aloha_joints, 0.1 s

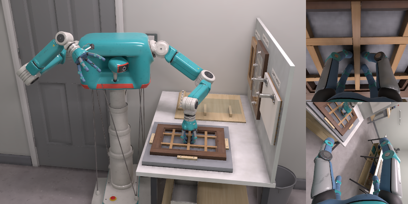R joints 66 42 -24 123 76 -84 87, 431 -62 1246, 41 67 -62, 91 -23 34, 126, tips 0 -73 123, 72 0 123, 0 72 123, -72 0 123. L joints 23 58 -31 97 60 -88 -26, 413 418 838, 0 1 -100, -58 82 1, 34, tips 0 24 124, 24 0 123, 0 -24 123, -24 0 123. Torso joints 513. Base. Camera 1961 221 1769, -91 0 -41, 1 100 -1
[0.399, 1.006, -0.542, 1.686, 1.048, -1.532, -0.459, 0.27, 0.000, 0.024, 0.124, 0.024, 0.000, 0.123, 0.000, -0.024, 0.123, -0.024, 0.000, 0.123, 1.156, 0.736, -0.415, 2.140, 1.335, -1.458, 1.523, 1.00, 0.000, -0.073, 0.123, 0.072, 0.000, 0.123, 0.000, 0.072, 0.123, -0.072, 0.000, 0.123, 0.513, 0.000, 0.000, 0.000]

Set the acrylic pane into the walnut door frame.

[0.403, 1.051, -0.501, 1.751, 1.091, -1.578, -0.419, 0.47, 0.000, 0.041, 0.123, 0.040, 0.000, 0.123, 0.000, -0.041, 0.123, -0.040, 0.000, 0.123, 1.156, 0.736, -0.415, 2.141, 1.335, -1.458, 1.523, 1.00, 0.000, -0.073, 0.123, 0.072, 0.000, 0.123, 0.000, 0.072, 0.123, -0.072, 0.000, 0.123, 0.513, 0.000, 0.000, 0.000]
